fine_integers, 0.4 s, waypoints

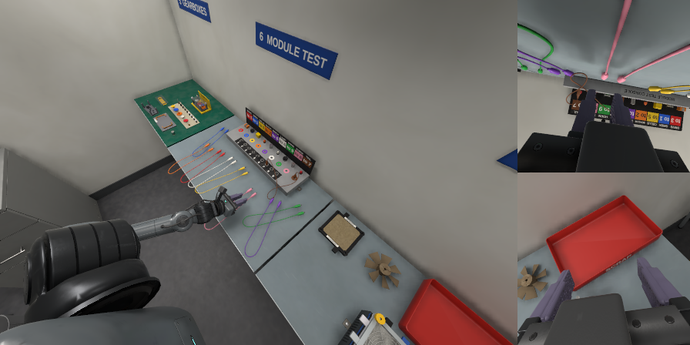R 453 -431 225, 68 -30 -67, -41 -91 0, 94. L 383 394 56, 87 1 -50, -1 100 -1, 25. Base. Head 50 55. Camera 206 56 798, 37 45 -82, 77 -64 0
45304,-43088,22498,26659,-5639,11810,9400,38250,39439,5591,-155,20926,10,2479,0,0,0,8808,9556

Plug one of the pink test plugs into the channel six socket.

45347,-43089,22514,26658,-5639,11815,9400,44004,39403,2355,-121,20993,69,2479,7,-3,2,8801,9557
